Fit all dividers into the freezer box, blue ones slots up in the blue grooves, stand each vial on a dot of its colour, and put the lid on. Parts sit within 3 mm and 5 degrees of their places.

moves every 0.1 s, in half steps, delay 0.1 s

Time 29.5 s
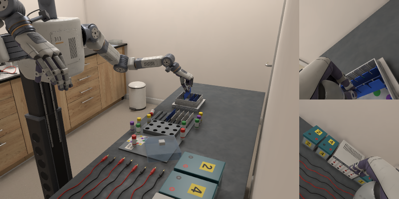C522 R431552413500600500589500454096t515488623i521606624m504606625r487607622l472604602e335538409 L559632605513599502406512531000t515460625i517448626m507455563r490458556l478458551e453597642

L501510504489500505500
L501514502493500504500
hold
L500506500
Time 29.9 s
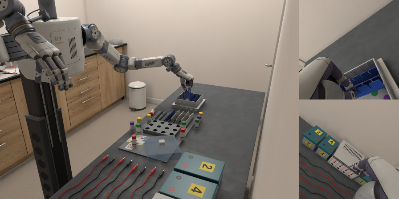C522 R431552413500600500589500454096t515488623i521606624m504606625r487607622l472604602e335538409 L558633606510599496405511531000t515460625i517448626m507455563r490458556l478458551e454597641

hold
L500500500
hold
L500504500
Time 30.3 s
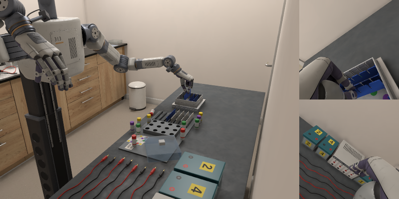C522 R431552413500600500589500454096t515488623i521606624m504606625r487607622l472604602e335538409 L559634606510599496405510531000t515460625i517448626m507455563r490458556l478458551e454597641

L501514502
L501524502
L500534500t503490496i501508497r500499500
L500534500
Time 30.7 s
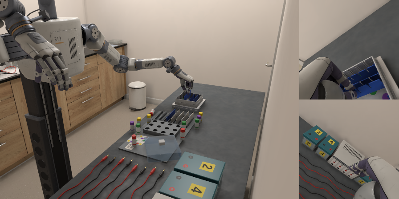C522 R431552413500600500589500454096t515488623i521606624m504606625r487607622l472604602e335538409 L559636606510599496405510531000t515460625i517448626m507455563r490458556l478458551e453597641

L500528500
L500518500t501494498i500503499
L502508499t500499500i500499500r500501500
L502500499t500501500i500497501
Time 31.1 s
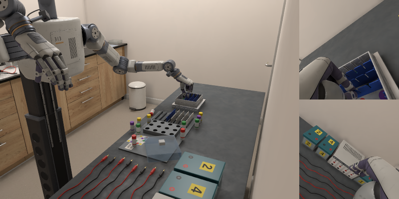C522 R431552413500600500589500454096t515488623i521606624m504606625r487607622l472604602e335538409 L559642606510599496405510531000t515461625i517449625m507455563r490457556l478458551e453599639

L502496499t500503500i499494501
L499486498t500507499i498486501m500501503r500501502l500501501
L499470496t500508499i498486499m500501506l500501503
L487458475501504502500t500503500i499493499r500501506l501502506
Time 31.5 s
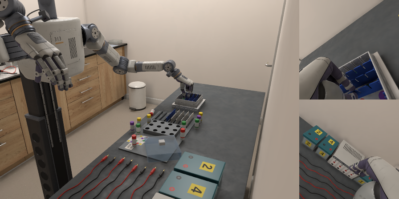C522 R431552413500600500589500454096t515488623i521606624m504606625r487607622l472604602e335538409 L559641606509599496405510531000t515465625i517445627m507455564r490458557l478459551e453599639

L465458441501506504500i500500499m500500504r500501504l500500504
L446470409502510506500t500498500i500503500m500499504l500501503
L435484392502510506500r500500502l500500502
L434494390504510505500m500500502
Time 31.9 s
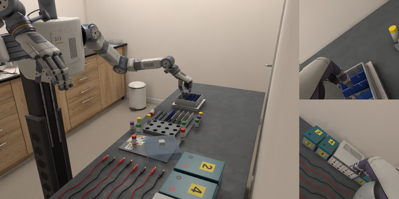C522 R431552413500600500589500454096t515488623i521606624m504606625r487607622l472604602e335538409 L554634596508600496406509534005t515468625i516439626m507456570r490460562l478460556e453599640

L434498390504510505500m500500502r500500502l501500502
L436500389504510505500r500500502
L436502389502510508500r500500502l500500502
L437504393502510506500m500501501r500500502
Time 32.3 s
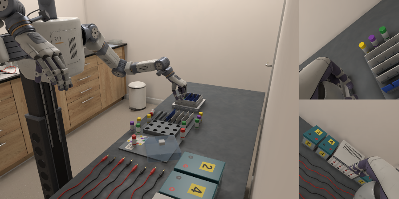C522 R431552413500600500589500454096t515488623i521606624m504606625r487607622l472604602e335538409 L541633575504600498409505540004t515467624i516439625m507456573r490460564l479461558e452603634

L442508402502510506500l500500501
L454514425503508503500
L470518450
L485516475
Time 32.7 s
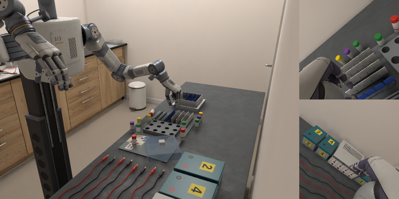C522 R431552413500600500589500454096t515488623i521606624m504606625r487607622l472604602e335538409 L530635557501600500411501546004t515467624i516439625m507457574r490460566l478461559e453608626

hold
L499504498
hold
hold
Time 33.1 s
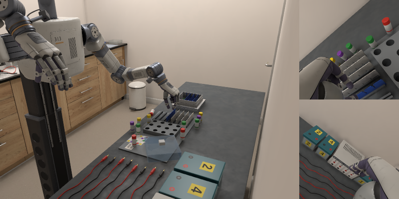C522 R431552413500600500589500454096t515488623i521606624m504606625r487607622l472604602e335538409 L528637554501600500411500546004t515467624i516439625m507457574r490460566l478461559e453610624

L500526500
L500548500t500496500i500505500
L498552501501500502500
L501530502t500496500i501505500
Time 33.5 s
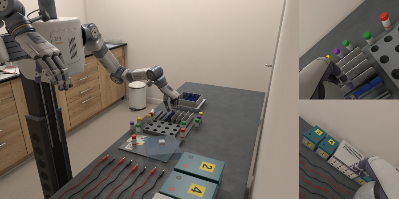C522 R431552413500600500589500454096t515488623i521606624m504606625r487607622l472604602e335538409 L528642554500600500411500546001t515466624i516441626m507457574r490460566l478461559e451610624

L500514500t500496500i501506500
L500506500t500496500
Lt500496500i500505499
L500496500t500499500i500503499
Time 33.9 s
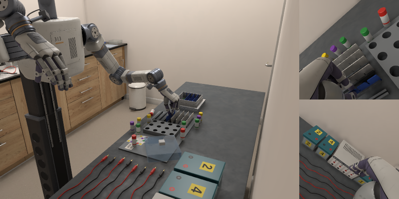C522 R431552413500600500589500454096t515488623i521606624m504606625r487607622l472604602e335538409 L528645554500600500411500546000t515461624i517447626m507457574r490460566l478461559e450611623

L500482500t500496498i501507498
L501462502t501492497i502511497m500500497r500500497l500500497
L506432513l501500497
L514414527t501491497m500500497
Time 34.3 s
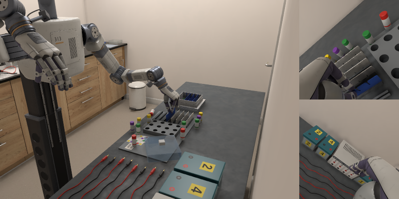C522 R431552413500600500589500454096t515488623i521606624m504606625r487607622l472604602e335538409 L528641554500600500411500546000t515461624i517449626m507457573r490460564l478461558e451611624

L528418557499496496500m500500497r500500497l501499498e519474530
L538442585500492494500i501508497m500500497l501500498
L545468604500492494500m500500497r500500497l500500498
L549484611502492493500m500500497r500500497l500500498
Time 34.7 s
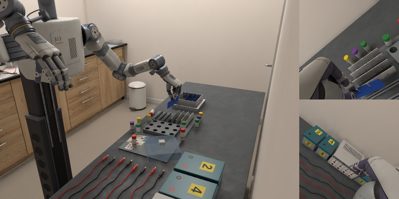C522 R431552413500600500589500454096t515488623i521606624m504606625r487607622l472604602e335538409 L534627566503600500410502543000t515461624i517449626m507457569r491460561l479460555e454606629

L552496612502490493500
L552500612502490491500m500500497r499499497l500499498
L549502611500490492500
L548502607500492492500
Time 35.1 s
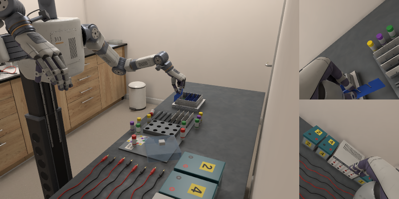C522 R431552413500600500589500454096t515488623i521606624m504606625r487607622l472604602e335538409 L543626587507600501408506538000t515461624i517449626m507456565r490459558l479459553e452600639

L544502600502492493500m500499498r500499499l500499498
L538506585502492493500
L528508563
L519510540m500499499r500499499
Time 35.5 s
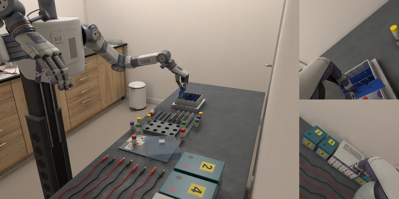C522 R431552413500600500589500454096t515488623i521606624m504606625r487607622l472604602e335538409 L551627605512599502406510533000t515461624i517449626m507456563r490458557l478458551e450596645

L509508518
hold
hold
hold
L498508501499502498500
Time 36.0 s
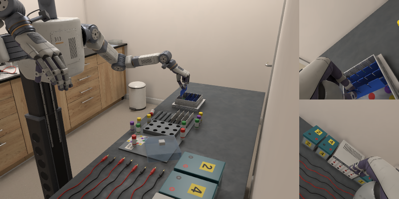C522 R431552413500600500589500454096t515488623i521606624m504606625r487607622l472604602e335538409 L553628609512599503406510533000t515461624i517449626m507455563r490458556l478458551e449595646

L498514501499504496500
L498520501497504497500
L498516499
L497512497
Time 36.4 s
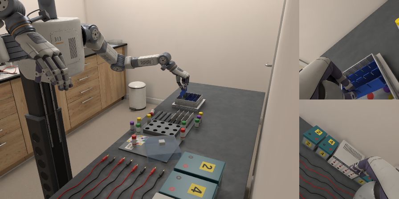C522 R431552413500600500589500454096t515488623i521606624m504606625r487607622l472604602e335538409 L553630609514599501407513535000t515461624i517449626m507455563r490458556l478458551e448596646

L498506494
L499506498495500504500
L501508502489500505500
L502512506489500505500
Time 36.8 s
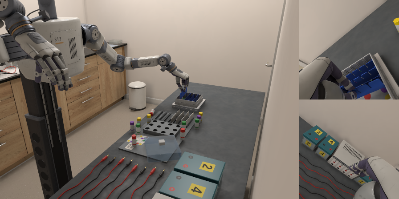C522 R431552413500600500589500454096t515488623i521606624m504606625r487607622l472604602e335538409 L553632608513599499407512534000t515460624i517449626m507455563r490458556l478458551e448597645

L503514503493500504500
L501512502
L500506500
hold
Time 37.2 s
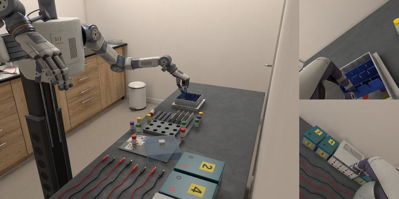C522 R431552413500600500589500454096t515488623i521606624m504606625r487607622l472604602e335538409 L553634609510599495407512534000t515460624i517449626m507455563r490458556l478458551e448597645

hold
L500508500
L500518500
L500530500
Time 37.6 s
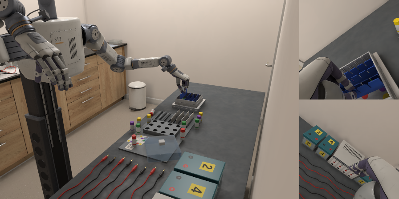C522 R431552413500600500589500454096t515488623i521606624m504606625r487607622l472604602e335538409 L553635609510599495407512534000t515460624i517449626m507455563r490458556l478458551e448597645

L500536500
L500532500
L500522500t502494498i501506498
L500512500t500498499i500502499
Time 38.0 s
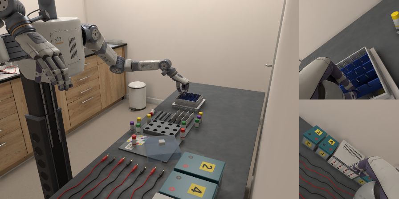C522 R431552413500600500589500454096t515488623i521606624m504606625r487607622l472604602e335538409 L553641609510599495407512534000t515460624i517448626m507455563r490458556l478458551e447599643

L502504499t500501500i500499500
L502498499t500503500i500497500
L502492499t500505500i500495500
L499476498t500508500i499491499m500501505r500500503l500501504
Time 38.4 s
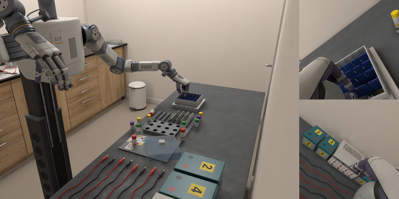C522 R431552413500600500589500454096t515488623i521606624m504606625r487607622l472604602e335538409 L553642609510599495407512534000t515462624i517446626m507455563r490458556l478458551e447599643

L497462488501502502500t500504501i499493500m500501504r500501504l500501503
L485458452501504504500i499496500m500501507r500502507l501502506
L474464414502506506500m499499504r500500504l500501503
L464478385504508505500m499499504r500500504
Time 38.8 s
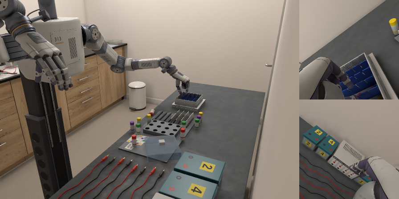C522 R431552413500600500589500454096t515488623i521606624m504606625r487607622l472604602e335538409 L551635603509599495407510536005t515468625i516439625m507456568r490459561l478460555e448598644

L460488378504508505500m500500502r500500502l500500502
L459496374504508505500m500500502r500500502
L459498374502508508500m500500502r500500502e521532440
L459502374504508507500m500500502l501500502
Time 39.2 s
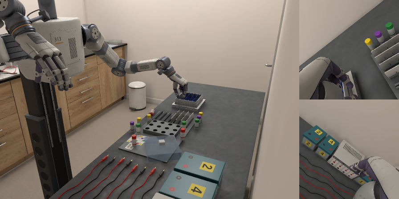C522 R431552413500600500589500454096t515488623i521606624m504606625r487607622l472604602e335538409 L544633581505600497409506540005t515467625i516439625m506455572r490459564l478460558e451602637

L460504378504508507500r500501501
L465506387504508505500r500501501
L469510403503506503500m500501501
L477516432
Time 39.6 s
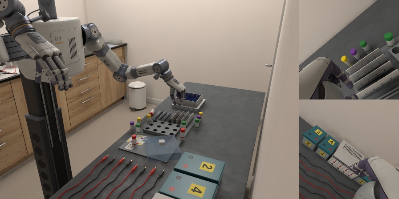C522 R431552413500600500589500454096t515488623i521606624m504606625r487607622l472604602e335537409 L537634558501600500411501545005t515467625i516439625m506456573r490460566l479460559e456607625

L484518457501502502500
L495514483
hold
hold
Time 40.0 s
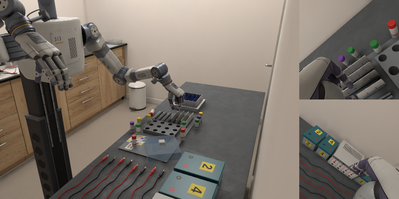C522 R431552413500600500589500454096t515488623i521606624m504606625r487607622l472604602e335537409 L534637550500600500411500546004t515467625i516439625m506456574r490460566l479460559e457610618

L500500500
hold
L498512501
L500536500
L500550500t500493499i500505500
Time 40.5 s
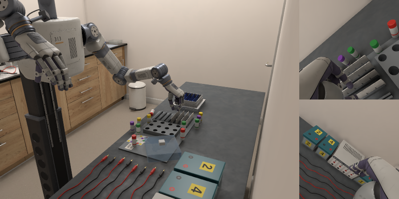C522 R431552413500600500589500454096t515488623i521606624m504606625r487607622l472604602e335538409 L534638550500600500411500546004t515467625i516439625m506456574r490460566l479460559e456610618

L500542500
L500522500t500494500
L500508500t500496500i500505500
L500502500t500497500i500505500
